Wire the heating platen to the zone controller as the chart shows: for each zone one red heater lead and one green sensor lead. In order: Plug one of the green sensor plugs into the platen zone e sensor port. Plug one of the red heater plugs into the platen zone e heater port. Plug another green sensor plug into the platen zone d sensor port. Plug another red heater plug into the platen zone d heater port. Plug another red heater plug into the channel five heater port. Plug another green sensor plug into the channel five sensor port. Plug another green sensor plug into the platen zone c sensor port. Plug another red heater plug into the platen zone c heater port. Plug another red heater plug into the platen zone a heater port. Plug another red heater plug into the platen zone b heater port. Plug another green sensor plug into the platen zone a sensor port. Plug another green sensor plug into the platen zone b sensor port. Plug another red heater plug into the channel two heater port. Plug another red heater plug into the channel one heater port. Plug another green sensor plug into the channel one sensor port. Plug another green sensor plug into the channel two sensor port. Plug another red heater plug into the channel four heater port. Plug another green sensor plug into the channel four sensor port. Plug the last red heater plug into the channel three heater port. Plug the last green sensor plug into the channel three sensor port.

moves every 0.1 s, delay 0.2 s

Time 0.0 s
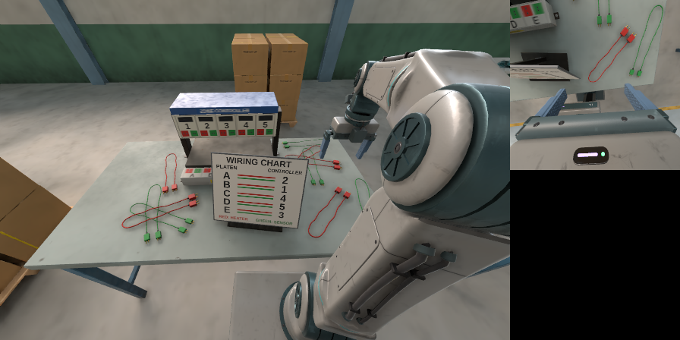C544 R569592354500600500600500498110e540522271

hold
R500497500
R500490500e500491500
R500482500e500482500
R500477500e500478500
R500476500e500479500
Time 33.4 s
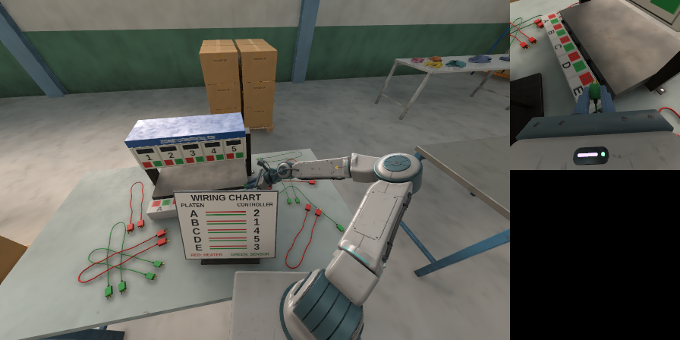C544 R490664384427565519526500597019e595584329

R489507503498489471500
R490504503499489467500
R493500502499490466500
R496496500500491465500
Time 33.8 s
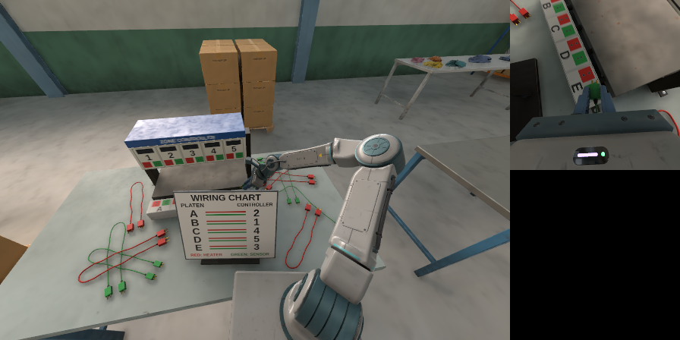C545 R486667385451587509511497599019e569567335

R499493500500491464500
R501490499501492464500
R502488498502494464500e439499500
R503484497502495464500
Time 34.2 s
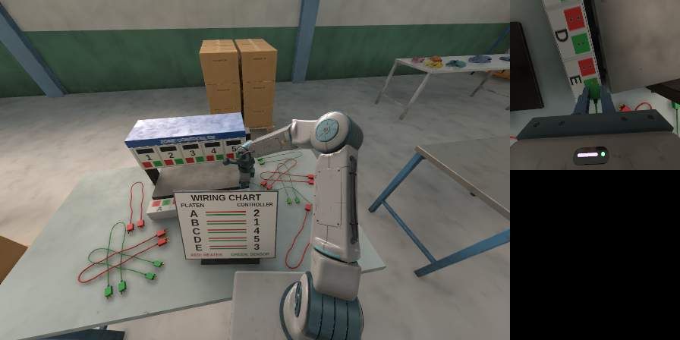C544 R485665386499600504495496600019e539558336

R503483497502495465500
R501485498502496469500
R500492498502498474500
R500508498501500485500
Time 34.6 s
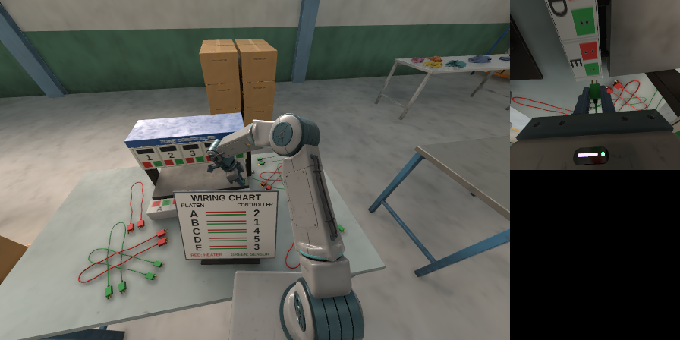C545 R486658385548587508485498599019e516562336

R500522499500500495500
R502524500
R501520500
R500514499
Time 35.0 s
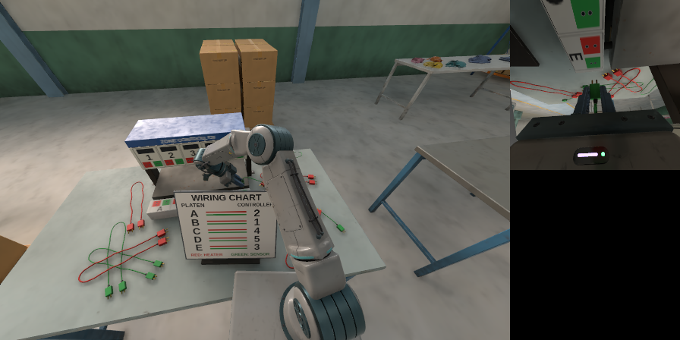C545 R486664385563577510485500599019e508569338

R500509500
R500503500
hold
hold
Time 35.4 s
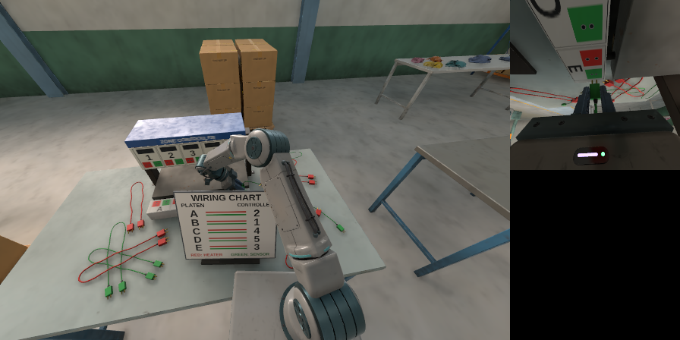C545 R486668385563577510485500599019e508571339

R500500500
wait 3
R500502500501500499500
R501505500501500498500
R501506499
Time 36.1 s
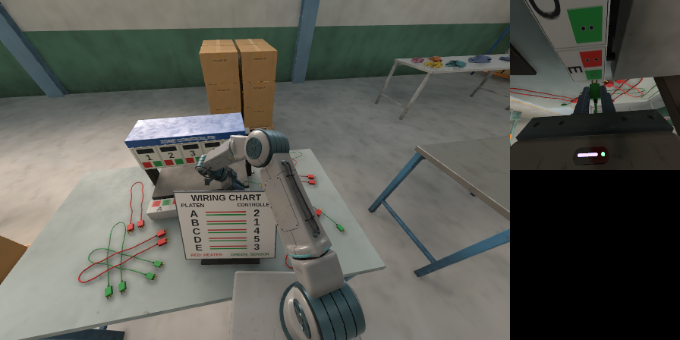C544 R486668385563577510485500599019e507571339

R501505500500500499500
R500504500
R500505500
R501505500
